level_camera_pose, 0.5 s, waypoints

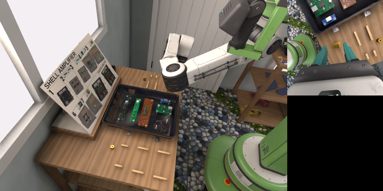R 218 696 788, -18 93 -33, -88 0 47, 52. Base. Camera 778, 5 72 69, 100 -7 0
R555674447482593467412500547052 B500500500

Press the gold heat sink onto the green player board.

R553688446482593467412500547040
